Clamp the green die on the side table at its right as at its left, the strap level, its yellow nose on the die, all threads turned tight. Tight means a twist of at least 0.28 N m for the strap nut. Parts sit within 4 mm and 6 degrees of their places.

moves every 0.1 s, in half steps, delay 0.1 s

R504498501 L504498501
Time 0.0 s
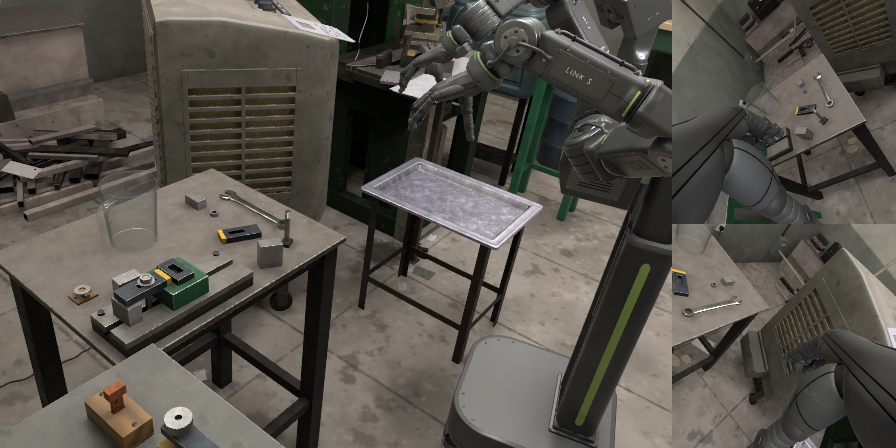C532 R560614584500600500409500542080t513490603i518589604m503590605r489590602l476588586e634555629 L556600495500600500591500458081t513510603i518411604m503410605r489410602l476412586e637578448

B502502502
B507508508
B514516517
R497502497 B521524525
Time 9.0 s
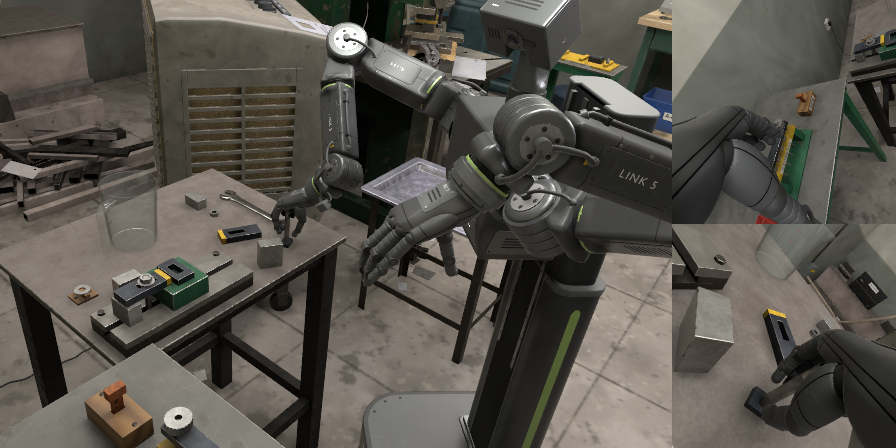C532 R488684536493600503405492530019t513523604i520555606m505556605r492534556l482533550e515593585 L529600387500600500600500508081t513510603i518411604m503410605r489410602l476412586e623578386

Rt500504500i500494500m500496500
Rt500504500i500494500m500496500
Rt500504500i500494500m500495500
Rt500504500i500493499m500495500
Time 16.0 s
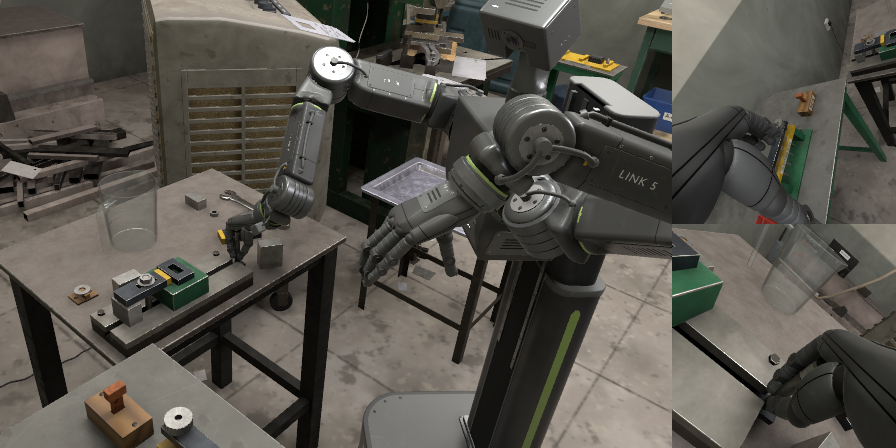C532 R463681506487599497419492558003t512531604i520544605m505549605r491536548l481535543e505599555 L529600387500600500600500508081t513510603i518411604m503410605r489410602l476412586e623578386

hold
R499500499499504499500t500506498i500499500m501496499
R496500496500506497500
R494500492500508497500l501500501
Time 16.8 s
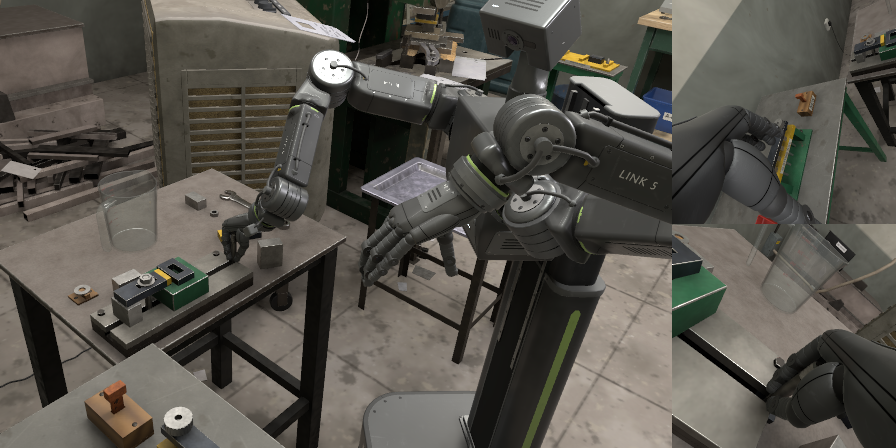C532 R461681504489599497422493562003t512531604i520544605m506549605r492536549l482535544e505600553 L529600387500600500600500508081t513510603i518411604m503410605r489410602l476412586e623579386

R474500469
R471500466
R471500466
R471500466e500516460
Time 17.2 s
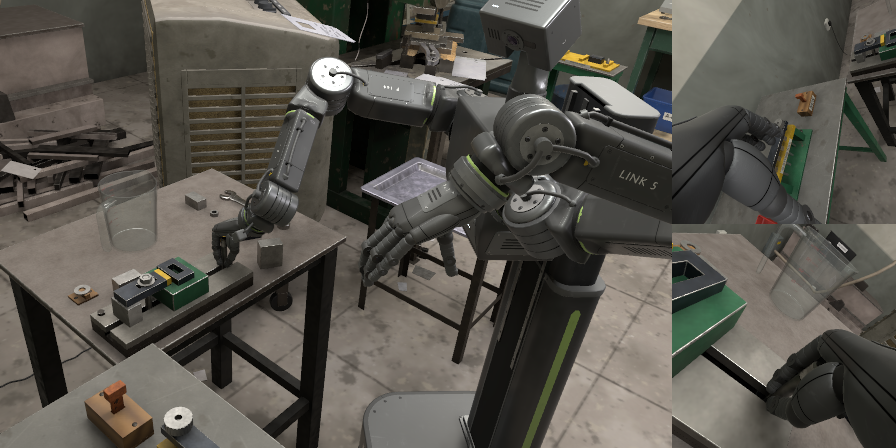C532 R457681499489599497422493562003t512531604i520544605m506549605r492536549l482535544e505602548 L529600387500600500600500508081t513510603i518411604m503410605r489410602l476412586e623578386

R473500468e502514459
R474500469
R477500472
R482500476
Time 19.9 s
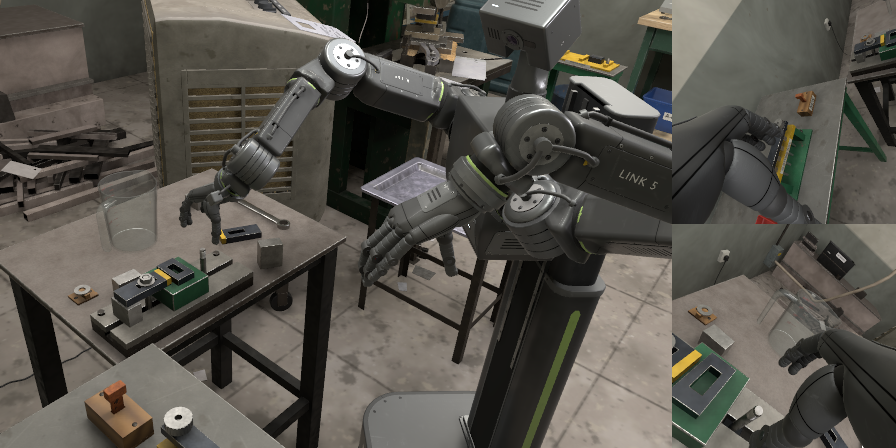C532 R448657489489599497421493561066t512500604i520578606m506579605r492535554l481534548e509590538 L529600387500600500600500508081t513510603i518411604m503410605r489410602l476412586e623578386

Rr500499501l500500501
B502502498
B509508493
Rl501499502 B518518485
R496502499 B528527477
Rl501500501 B536534470
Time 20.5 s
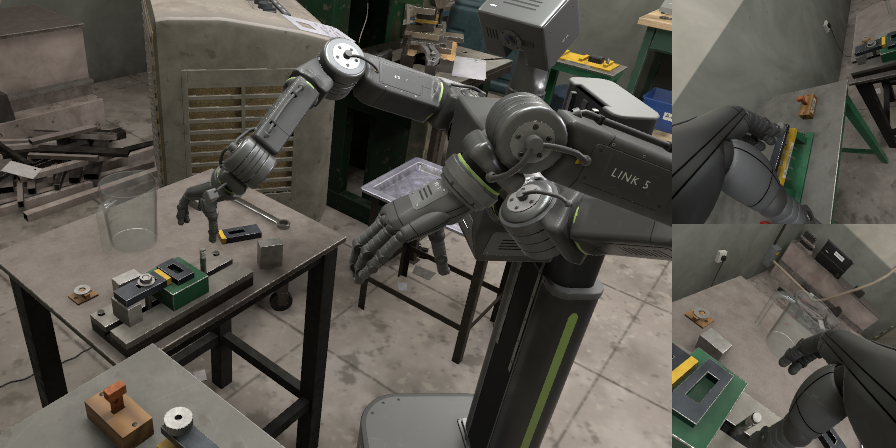C532 R446656489489599497423493563066t512500604i520579606m506579605r492534555l482533549e506590536 L524599386500600500600500506081t513510603i518411604m503410605r489410602l476412586e617578382

B543539465
B547543462
B548544461
Rl500499500 B547543462
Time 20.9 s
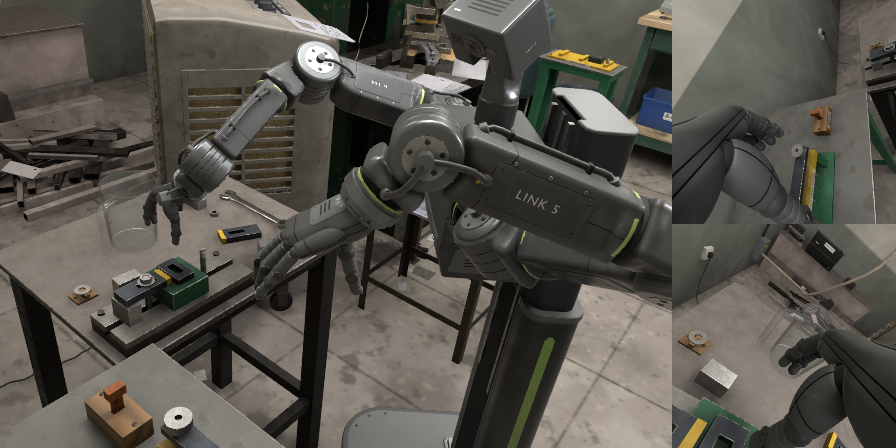C532 R431656487489599498428493569066t512500604i520579606m506579605r492534555l482533550e494590528 L501600378500600500600500498081t513510603i518411604m503410605r489410602l476412586e590578364

B543540464
R505496503 B538535468
B530528474
B522520482
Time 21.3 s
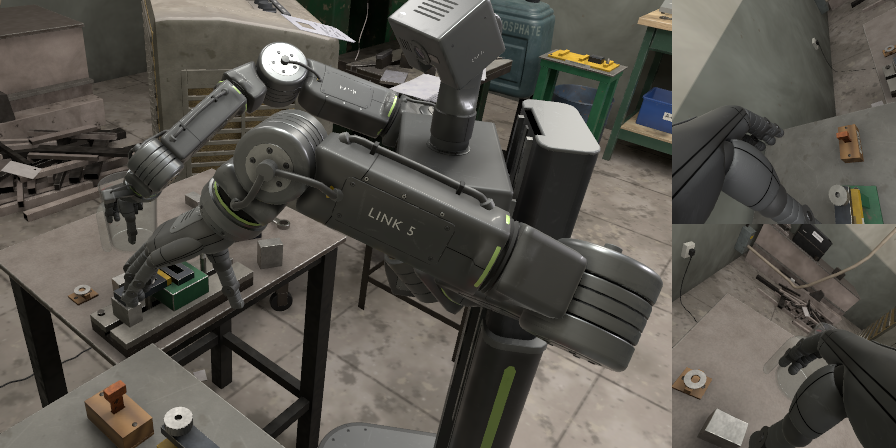C532 R411657487489599500437493577066t512500604i520579606m506579605r492534555l482532550e481589522 L466600370501600500599499486081t513510603i518411604m503410605r489410602l476412586e559578349

B512511490
hold
hold
hold
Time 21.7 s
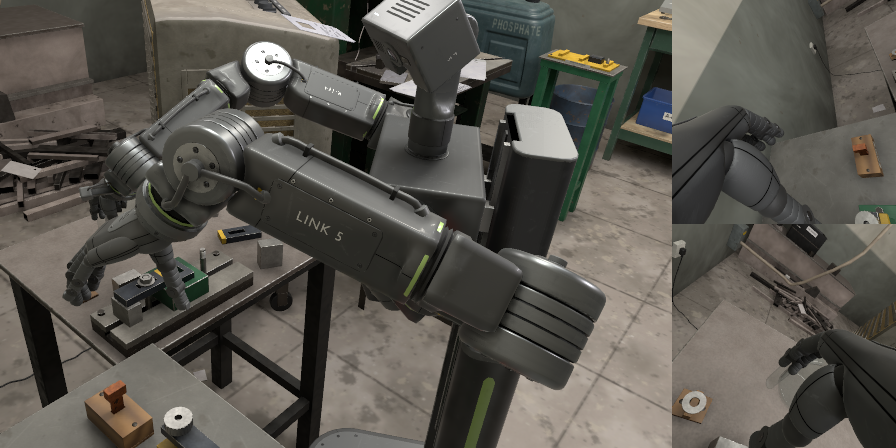C532 R405657488489599500440493579066t512500604i520579606m506579605r492534555l482532550e476589520 L456600369501600500598499482081t513510603i518411604m503410605r489410602l476412586e548578344

hold
hold
hold
hold
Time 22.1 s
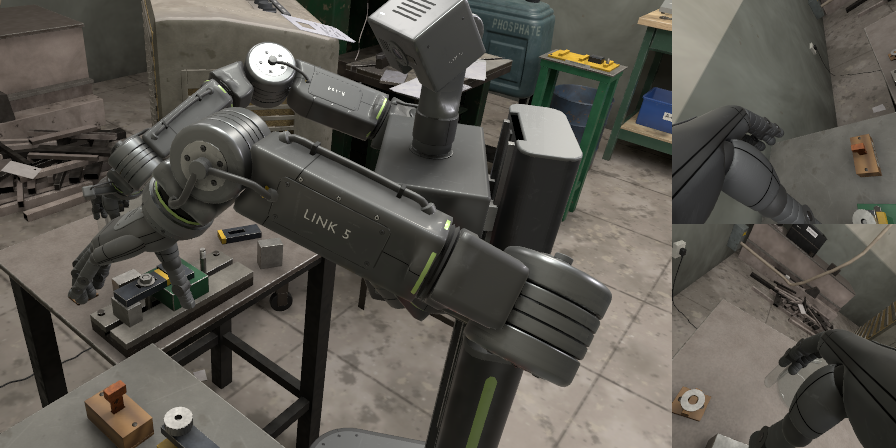C532 R405657488489599500439493579066t512500604i520579606m506579605r492534555l482532550e476590520 L457600369500600500598500483081t513510603i518411604m503410605r489410602l476412586e548578344

hold
hold
hold
hold
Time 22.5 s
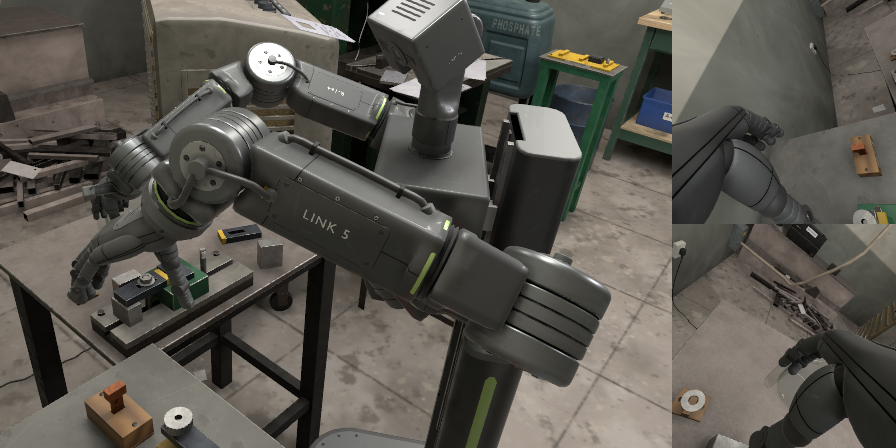C532 R405656488489599500440493579066t512500604i520579606m506579605r492534555l482532550e476589520 L457600369500600500598500483081t513510603i518411604m503410605r489410602l476412586e548578344

R504502502500494500500
R506504501500486500500
R509506500502474501500
R509510500502464501500
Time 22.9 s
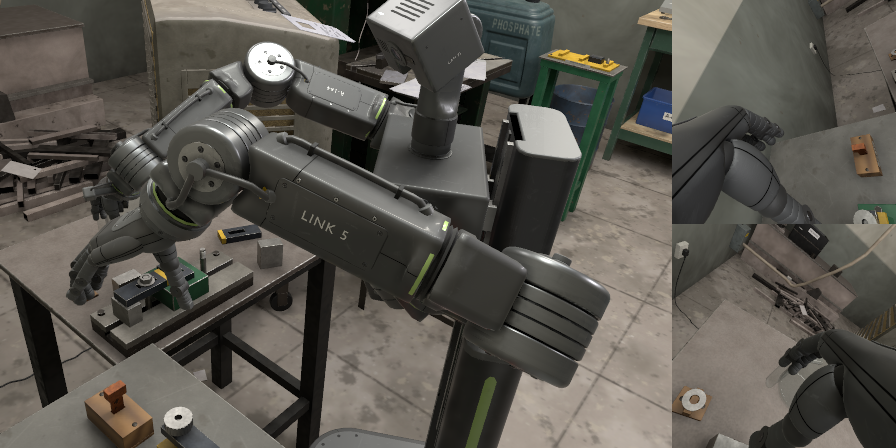C532 R405657488489599500438493578066t512500604i520579606m506579605r492534555l482532550e476589520 L457600369500600500598500483081t513510603i518411604m503410605r489410602l476412586e548578344

R509512500503456499500
R509514500503452499500
R510514498503450499500e504512549
R510514498503448499500e503524555
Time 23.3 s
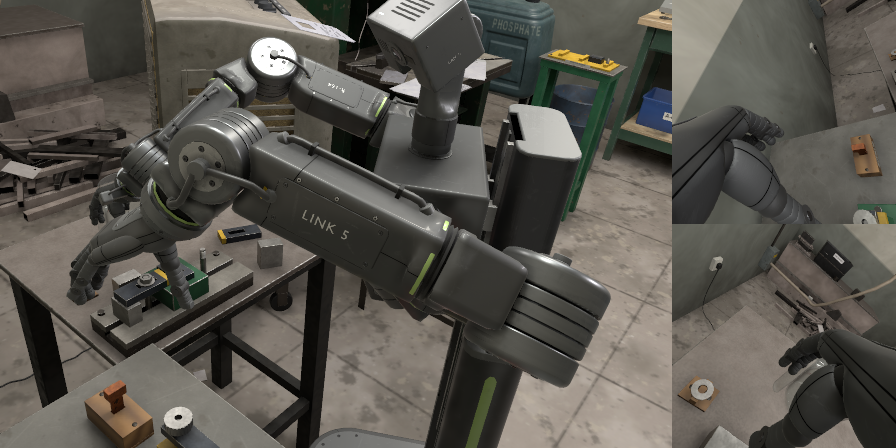C532 R406659487489599499422492562066t512500604i520579606m506579605r492534555l482532550e477588526 L457600369500600500598500483081t513510603i518411604m503410605r489410602l476412586e548578344

R510514498503448499500e503534560
R509514500504448500500
R510514498503448499500
R510512498503448499500
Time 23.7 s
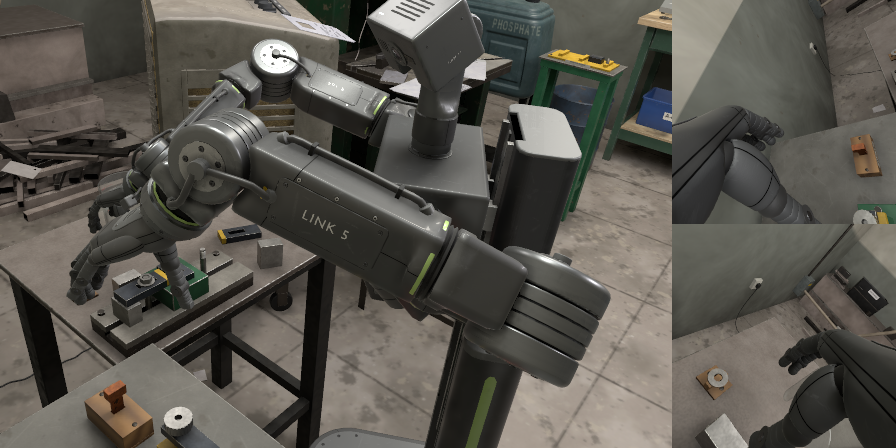C532 R408661487491600498408492538066t512500604i520579606m506579605r492534555l482532550e478592535 L457600369500600500598500483081t513510603i518411604m503410605r489410602l476412586e548578344

R510514498504448497500
R509514500504450497500
R510514498504448497500
R509514500504450497500e508506524
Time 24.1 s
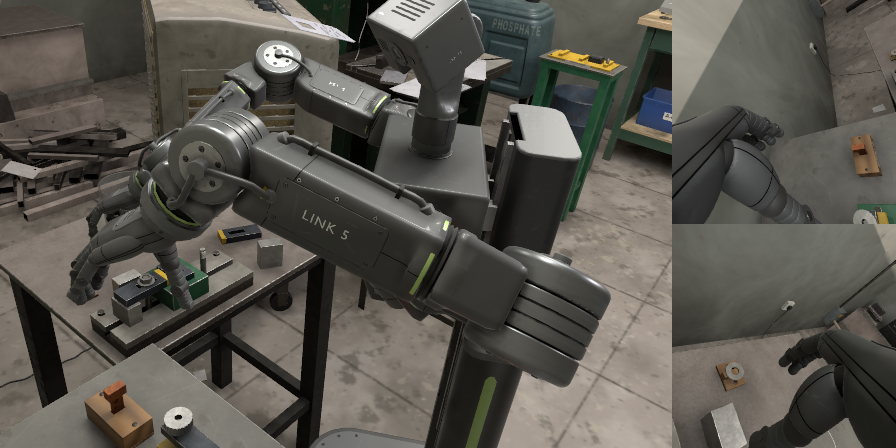C532 R409664486492600498401493510066t512500604i520579606m506579605r492534555l482532550e480594541 L457600369500600500598500483081t513510603i518411604m503410605r489410602l476412586e548578344

R510514498504448497500e508504520
R510514498502448496500
R508512497502448496500
R507512499502448496500
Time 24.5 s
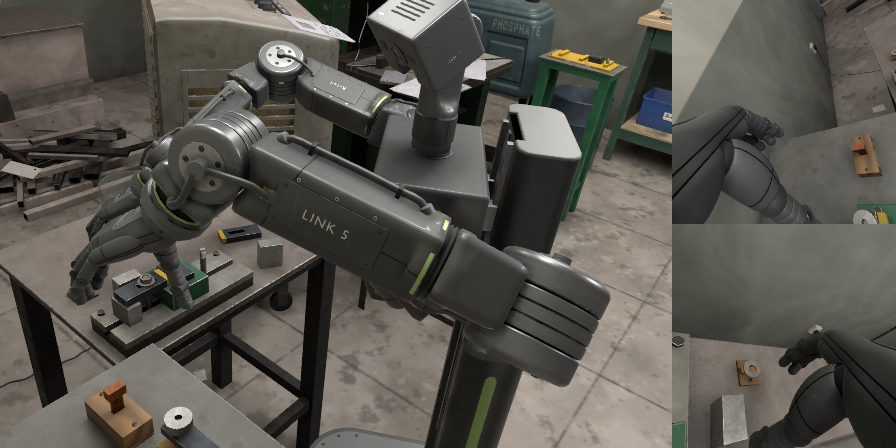C532 R410666486494600498401494485066t512500604i520579606m506579605r492534555l482532550e481595545 L457600369500600500598500483081t513510603i518411604m503410605r489410602l476412586e548578344

R509514500504450497500
R510514498504450497500
R508514497504452497500
R505514498502456496500
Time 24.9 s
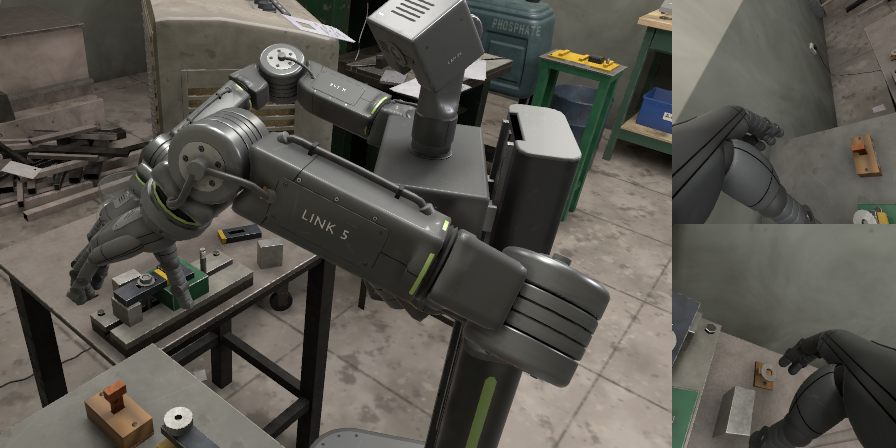C532 R411669485497600499411497455066t512500604i520579606m506579605r492534555l482532550e482598547 L457600369500600500598500483081t513510603i518411604m503410605r489410602l476412586e548579344

R504520500502468496500
R504526502501480498500
R504522502e496516498
Re496508496
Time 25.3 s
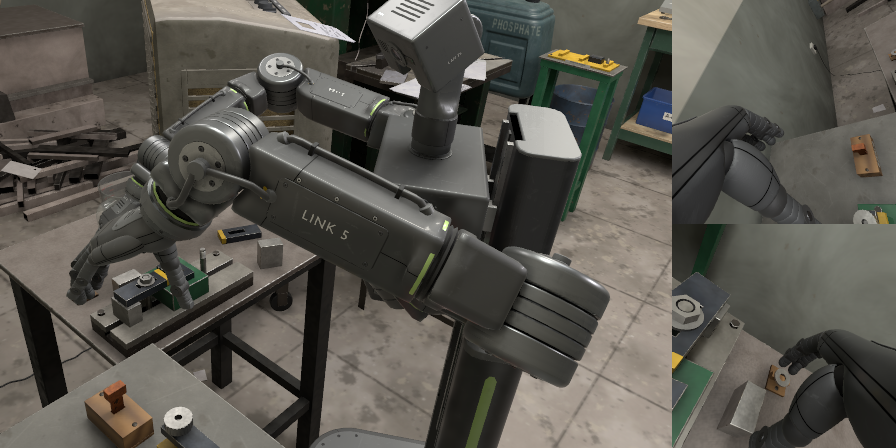C532 R412672485500600500421500438066t512500604i520579606m506579605r492534555l482532550e481603548 L457600369500600500598500483081t513510603i518411604m503410605r489410602l476412586e548579344

hold
hold
hold
R503512499500492500500t500503500i500498500m500497500
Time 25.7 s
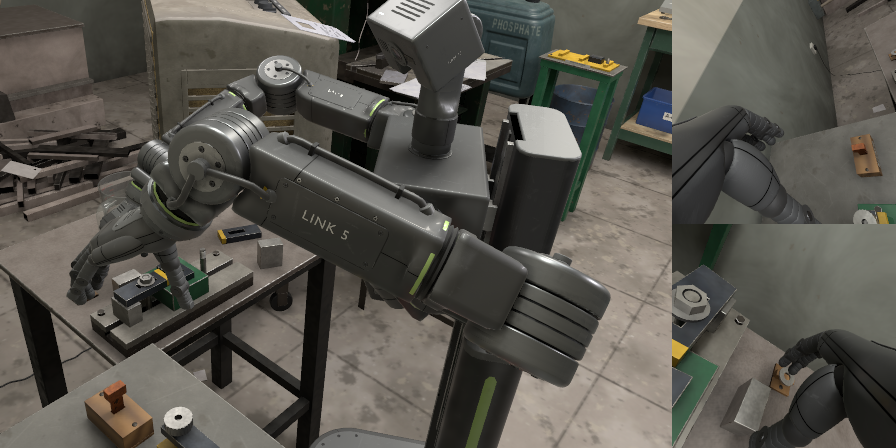C532 R412674485500600500422500437066t512500604i520579606m506579605r492534555l482532550e481604548 L457600369500600500598500483081t513510603i518411604m503410605r489410602l476412586e548578344

R504528500500484500500i500499500m499498500
R505544498500478500500t501507500i500498500m499497500r500500498l500500498
R505550498500476500500t500501500i500501500m500499500r500500501l500501500
R504548500500482500500t500505500i500497500m500497500r500500499l500501499
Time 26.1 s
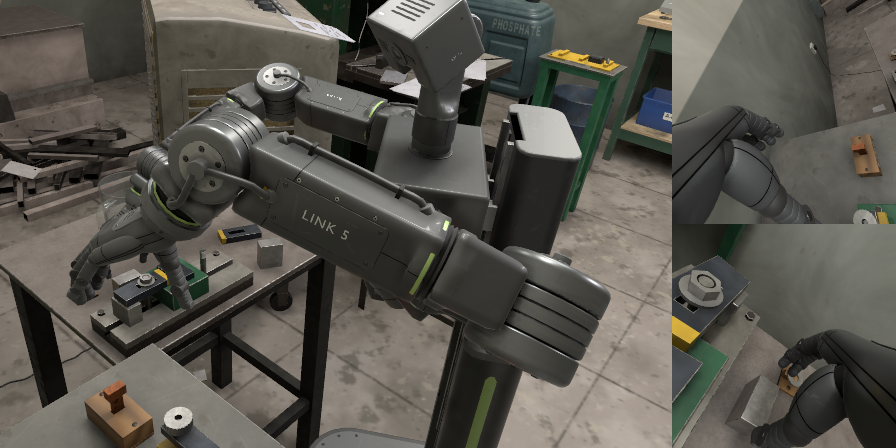C532 R412678485500600500428500431059t513504604i520577606m505576605r492534554l482533549e480607548 L457600369500600500598500483081t513510603i518411604m503410605r489410602l476412586e548578344

R503540499t500498500i500498500m501500500r500500501l500500501
R504532502
R502522501m500501500
R502514501t500499500
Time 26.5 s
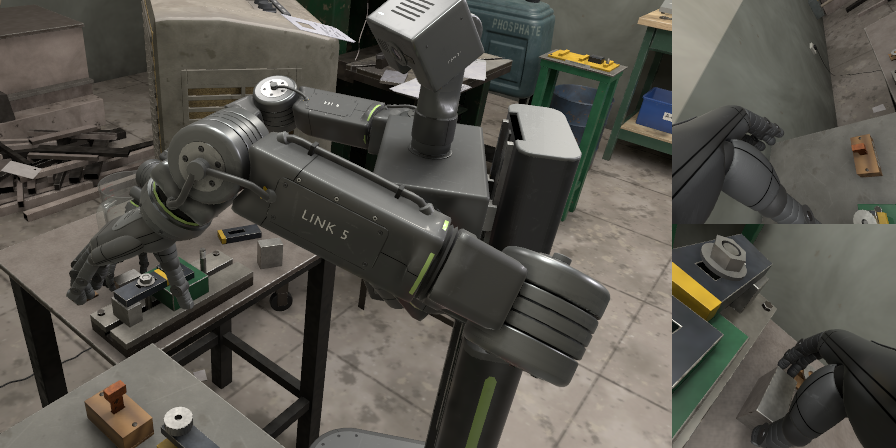C532 R412685484500600500432500426059t513504605i520575606m506575605r492534555l482533550e480614548 L457600369500600500598500483081t513510603i518411604m503410605r489410602l476412586e548578344

R502506501
hold
hold
Rt500503500i500498500m500497500
Rt500505500i500496500m500495500
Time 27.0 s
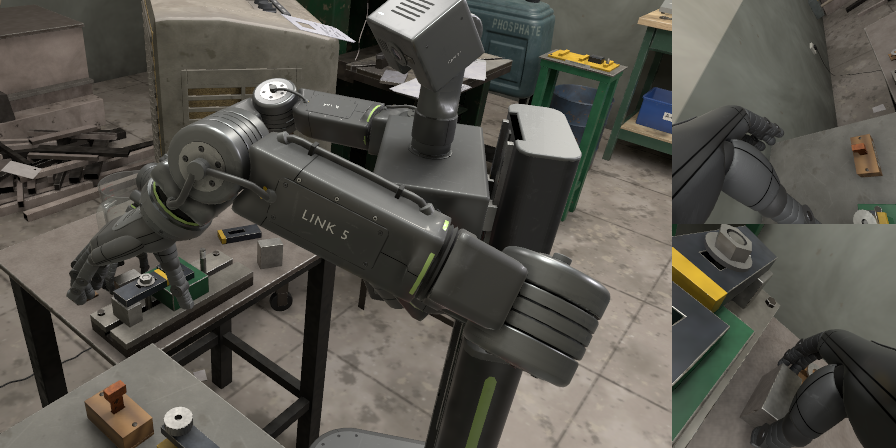C532 R412686484500600500432500426059t513503605i520575606m505575605r492534555l482533550e480615547 L457600369500600500598500483081t513510603i518411604m503410605r489410602l476412586e548578344

Rt500505500i500496500m500495500
Rt500505500i500496500m500495500
Rt500504500i500496500m500495500
Rt500504500i500495500m500498500
Rt500499500i500499500m500501500
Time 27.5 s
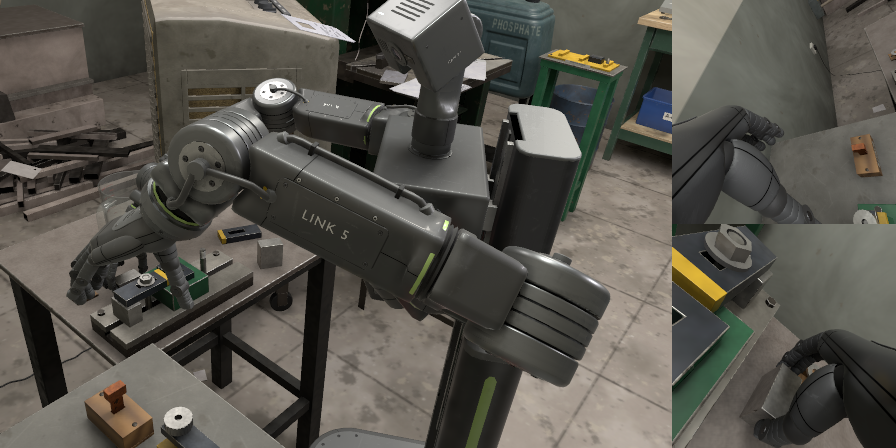C532 R412686484500600500432500426048t513509605i520569606m505569605r492534555l482533550e480615547 L457600369500600500598500483081t513510603i518411604m503410605r489410602l476412586e548578344

Rt500508499i499497499m500496499l500500499
Rt501516498i499494499m500492498r500500498l501500498
Rt501522497i499490499m500489498
Rr500500497l501500498
R502488501t501522496i499488499m499488498l501500498
R502478501r500500498e499486502
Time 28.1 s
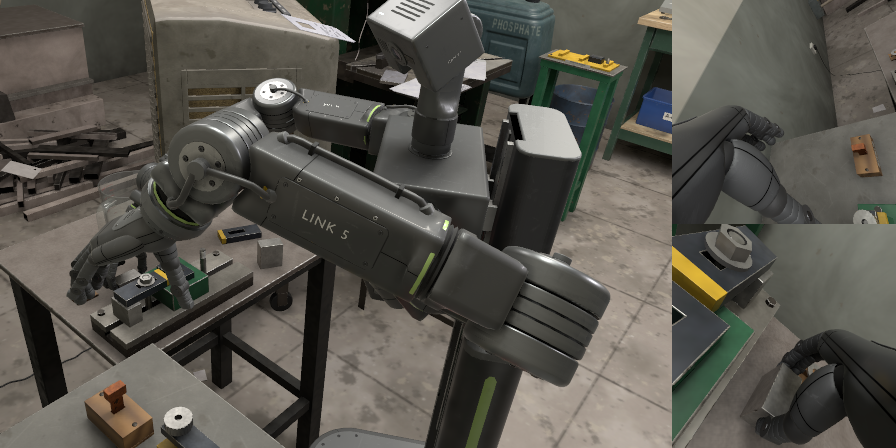C532 R412686484500600500432500426045t513511605i520569605m506569605r492534553l483533548e480615547 L457600369500600500598500483081t513510603i518411604m503410605r489410602l476412586e548578344

R502458501r500500498l500500498e503472504
R504440502500502500500e505460507
R510424503500510500500m500488497r500500498l500500498e505446507
R513418505500522500500e512430511
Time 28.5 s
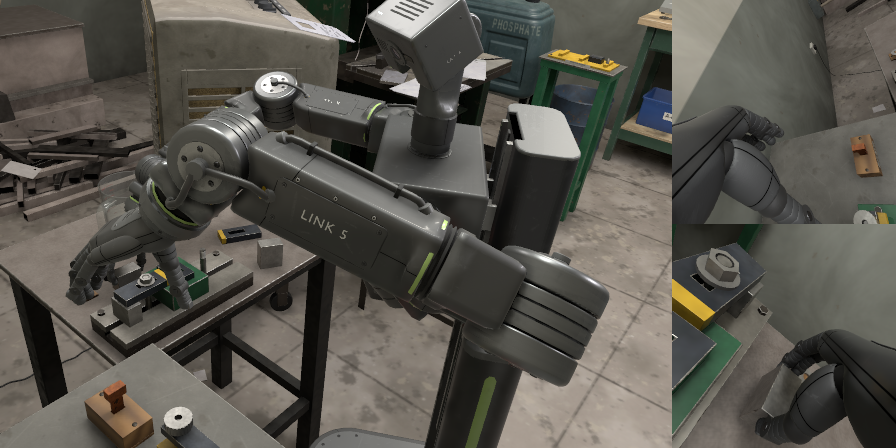C532 R412680484500600500432500427045t513511605i519568605m505568605r492533551l482533545e480612548 L457600369500600500598500483081t513510603i518411604m503410605r489410602l476412586e548578344

R521420506500536500500r500501498l500501498e516416508
R528426507500546500500e519410503
R535432511500550500500e521412502
R543438513500552500500e525420504
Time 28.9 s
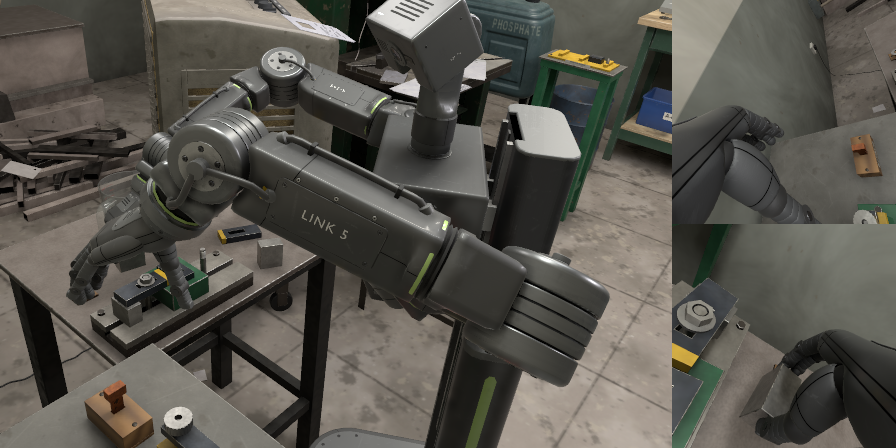C532 R415668485500600500419500441045t513511605i519568605m505568605r492534549l482534543e482599549 L457600369500600500598500483081t513510603i518411604m503410605r489410602l476412586e548578344

R550444516498552499500i500489499r499501499l500501499e528430507
R556452517498554499500
R562460520500554500500
R564468519500554500500
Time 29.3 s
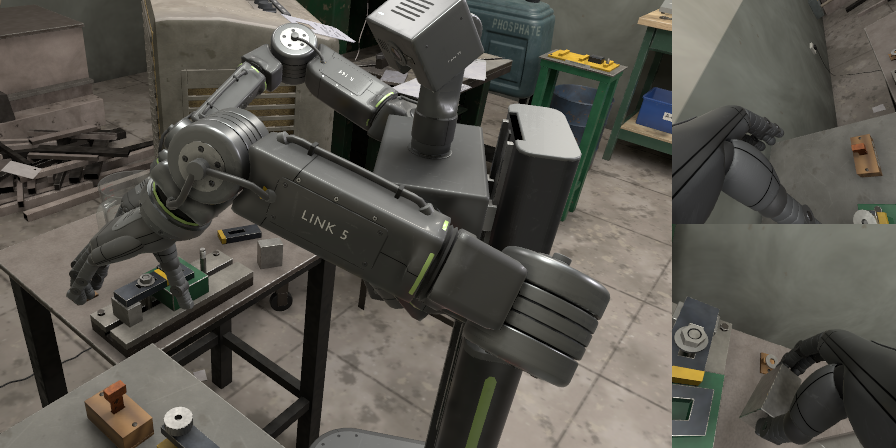C532 R423660488500600500406500466045t512511605i520568605m505568605r491535548l482535543e487588551 L457600369500600500598500483081t513510603i518411604m503410605r489410602l476412586e548578344

R568474521500552500500r500501499
R568480521500552500500
R570482522500552500500e516472499
R570486522500554500500e513472496
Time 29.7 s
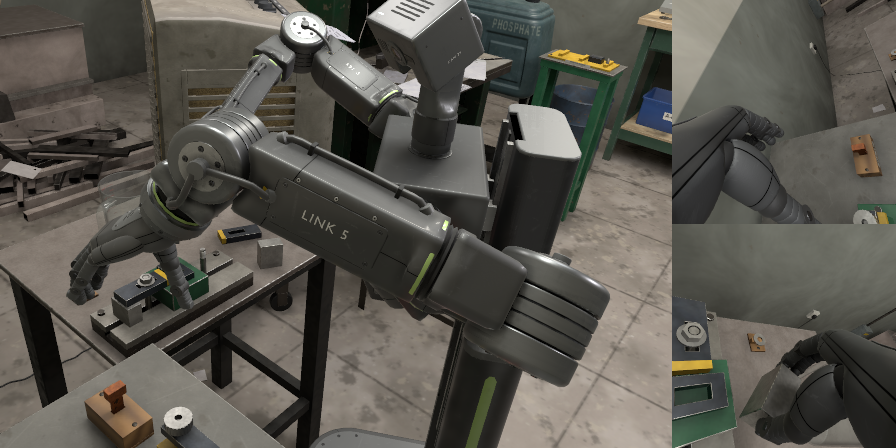C532 R433657491500600500400500495045t512511605i520568606m505568605r491536547l482535542e490582553 L457600369500600500598500483081t513510603i518411604m503410605r489410602l476412586e548578344

R571486523501554498500e511474492
R572490521501554498500e507476490
R572496521501554498500e505474482
R571506520501552498500e504462466
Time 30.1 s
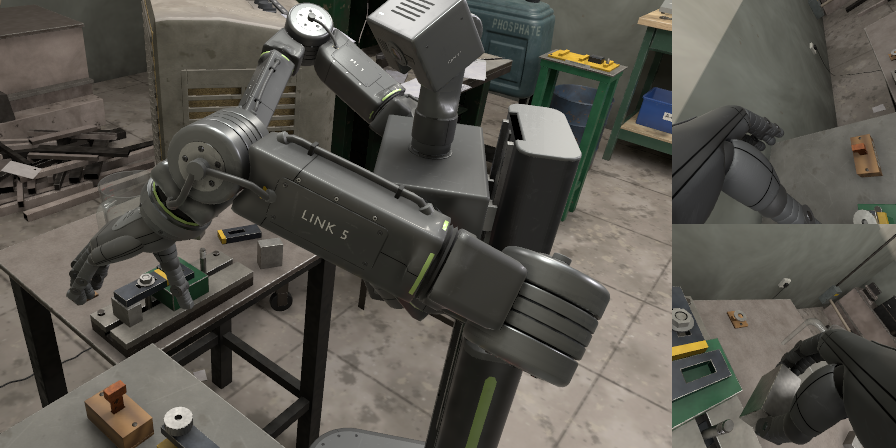C532 R444655494500600500403500524045t512511605i520568606m505568605r491536547l482535542e493578552 L457600369500600500598500483081t513510603i518411604m503410605r489410602l476412586e548578344

R564522519501552498500e498456445
R555536516501552498500e488464436
R540548514501550498500e477482430
R527554509501544498500e470504440
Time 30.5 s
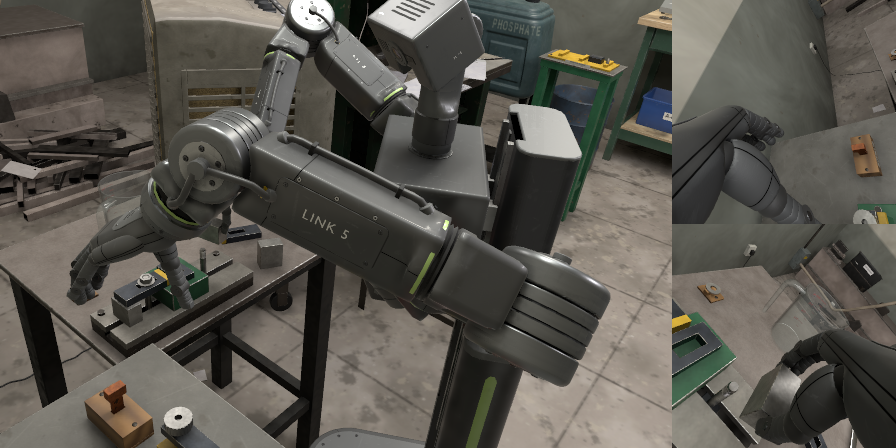C532 R452658496500600500412500547045t512511605i520568606m505568605r491536547l482535542e493572546 L457600369500600500598500483081t513510603i518411604m503410605r489410602l476412586e548578344

R514554507500530500500e468520457
R507550504500516500500e471528472
R505534503e480522486
Re490512493
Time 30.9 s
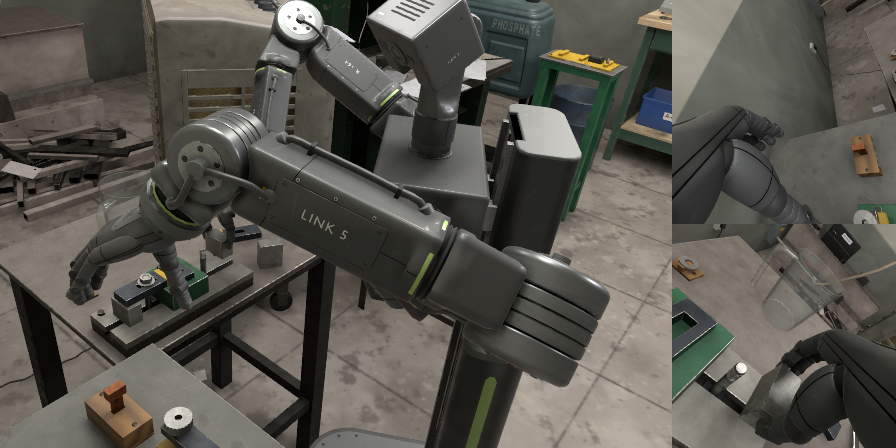C532 R455667497500600500422500563045t512511605i520568606m505568605r491536547l482535542e488574538 L457600369500600500598500483081t513510603i518411604m503410605r489410602l476412586e548578344

hold
hold
hold
R500512500
R500526500500502500500
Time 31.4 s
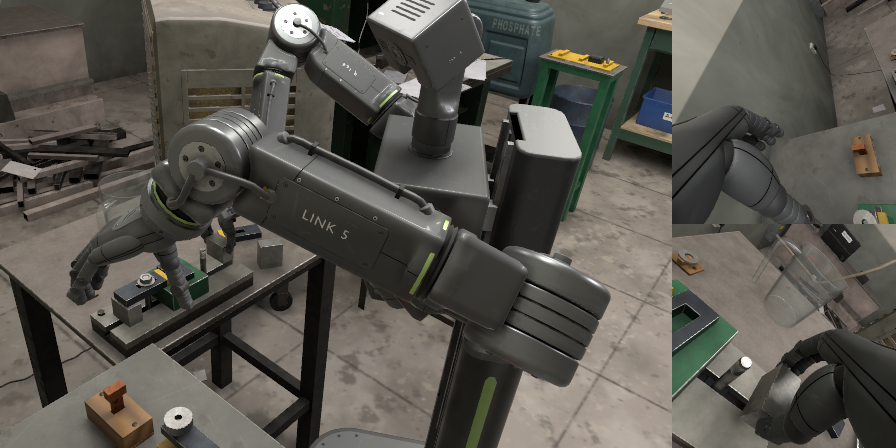C532 R456669497500600500423500564045t512511605i520568606m505568605r491536547l482535542e486575537 L457600369500600500598500483081t513510603i518411604m503410605r489410602l476412586e548578344

R500534500
R502530501
R502524501
R504520502
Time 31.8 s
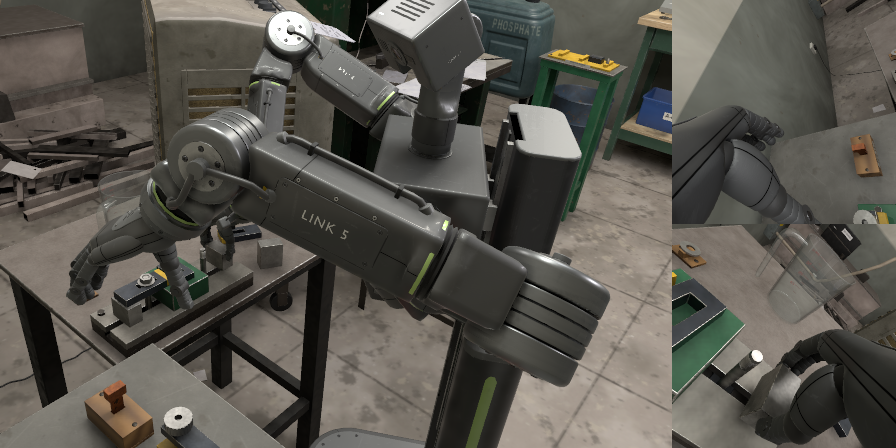C532 R455674497500600500423500564045t512511605i520568606m505568605r491536547l482535542e484579536 L457600369500600500598500483081t513510603i518411604m503410605r489410602l476412586e548578344

hold
hold
hold
hold
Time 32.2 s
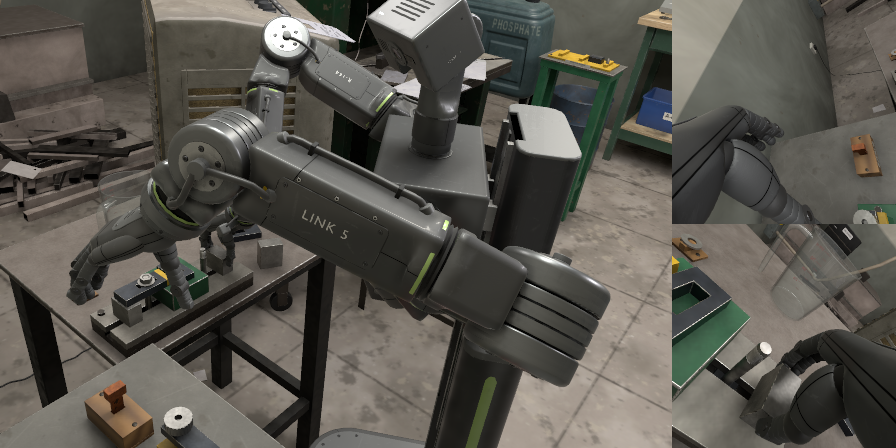C532 R455677497500600500423500564045t512511605i520568606m505568605r491536547l482535542e483581535 L457600369500600500598500483081t513510603i518411604m503410605r489410602l476412586e548578344

R502502501500498500500t501511499i499495500m500494499
Rt500501500i500500501m500499500
Rt500499500i500501500m500501500
R502498501t500499500i500502500m500502500
R502486501t500498500i500502499m500502500
R502470501t500498500i500503500m500503500e514476503
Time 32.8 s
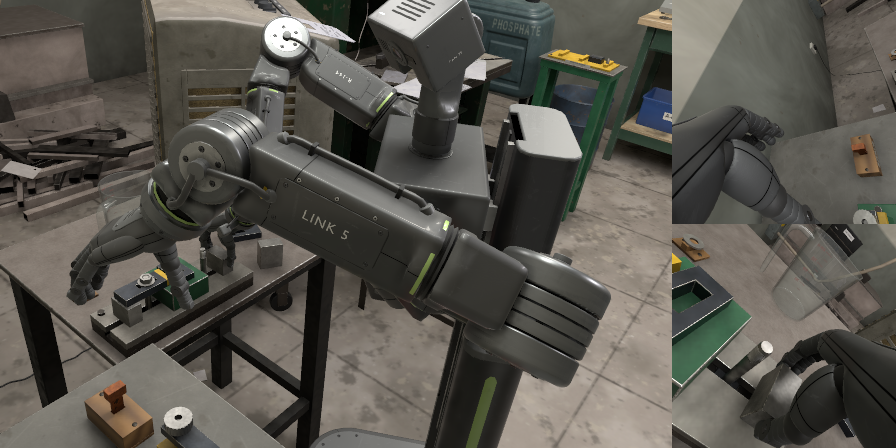C532 R455677497500600500423500564049t512508605i520570606m505570605r491536547l482535542e483581535 L457600369500600500598500483081t513510603i518411604m503410605r489410602l476412586e548578344

R504458502t500497500e520468505
R504456502r500499502l500499502e521466506
R504466502t500499500r500498505
Rr500500504l500499505
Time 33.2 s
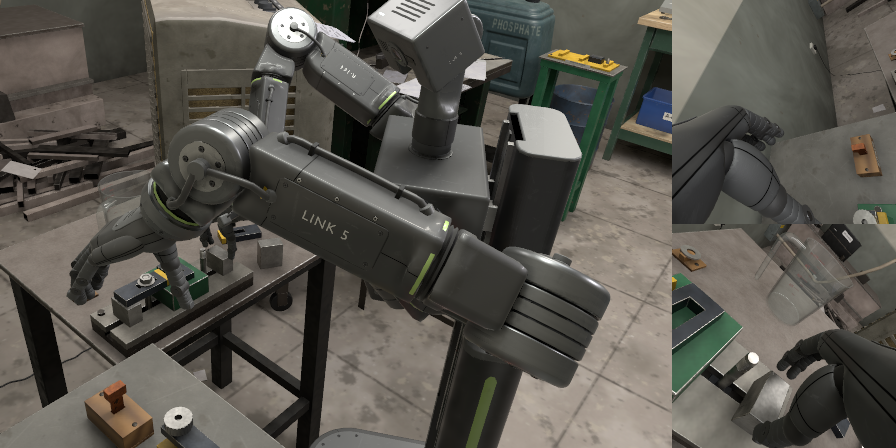C532 R455672497500600500423500564054t512506605i520573606m505572605r491536547l482534543e485577536 L457600369500600500598500483081t513510603i518411604m503410605r489410602l476412586e548578344

Rr500500502
Rr500500502l500500502
Rr500500503l500500501
Rr500500502l501500501
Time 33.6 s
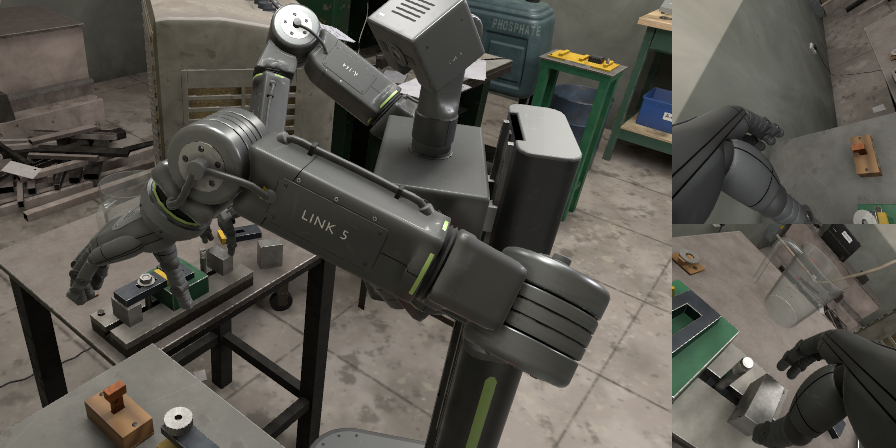C532 R455670497500600500423500564054t512506605i520573606m505573605r491535552l481533547e486575537 L457600369500600500598500483081t513510603i518411604m503410605r489410602l476412586e548578344

R502494501r500500502e498496499 L504494502e500494500
R502482501l500500501e498484499 L504480502e500482500
R501466503l500500501e498468499 L504464502e500466500
R501458503r500499501l500500501e498458499 L504456502e498458499
R502462501e498462499 L504460502e498460499
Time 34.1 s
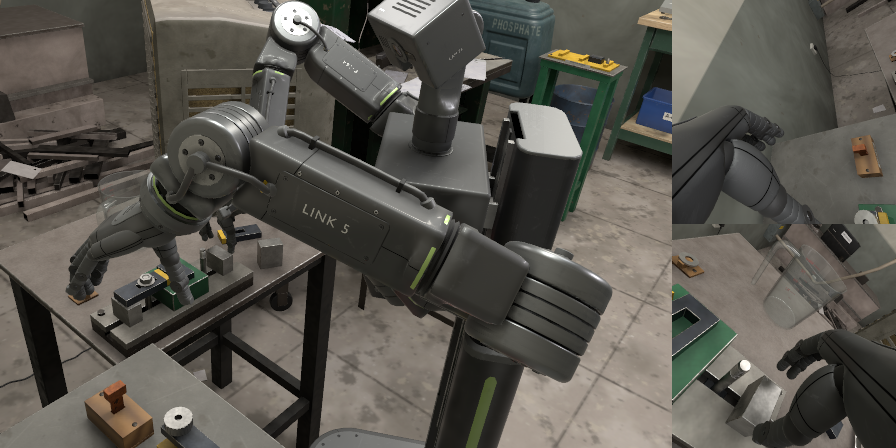C532 R455667497500600500423500564054t512506605i520573606m505573605r492535554l482533549e486573537 L457597369500600500598500483081t513510603i518411604m503410605r489410602l476412586e548576344

R502476501
hold
Rl501500501
hold
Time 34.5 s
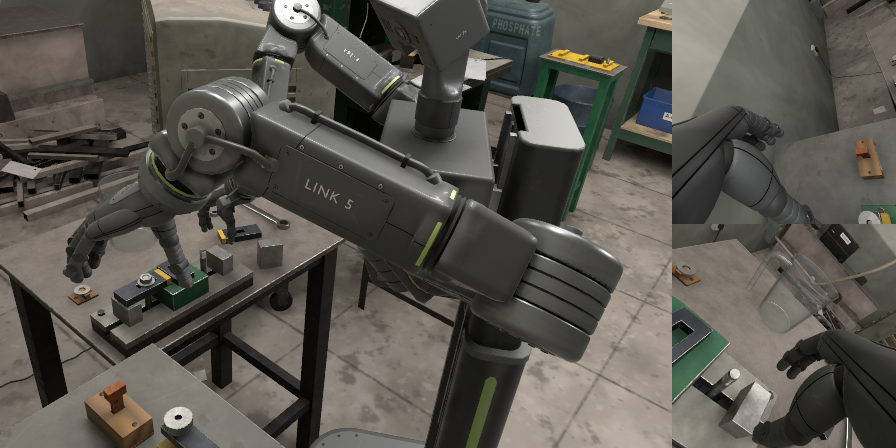C532 R455663497500600500423500564054t512506605i520573606m505573605r492534555l482533549e486568537 L457593369500600500598500483081t513510603i518411604m503410605r489410602l476412586e548571344

R504498502
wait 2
R504502515499502502500
R504508531499508502500
R508516560499516502500
